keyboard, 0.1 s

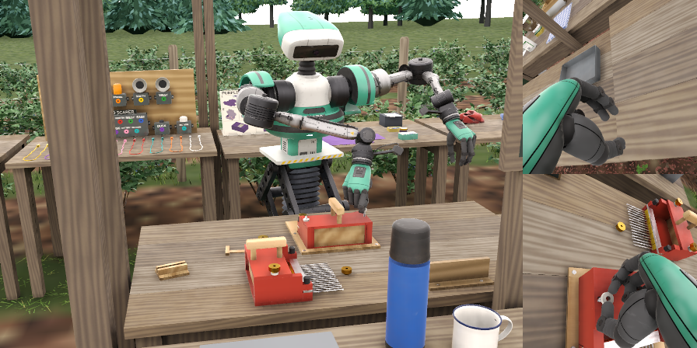R 288 572 1544, 4 99 10, -37 11 -92, 5, tips 18 32 106, 19 60 108, 6 44 65, -10 42 57, -22 41 52. L 663 497 1822, 1 100 1, -44 0 90, 32, tips 15 -23 124, 24 -70 126, 6 -70 125, -10 -40 66, -21 -39 59. Base. Camera 1505, -1 28 96, 100 3 0

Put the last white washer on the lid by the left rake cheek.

R> f2 x5 L> x1
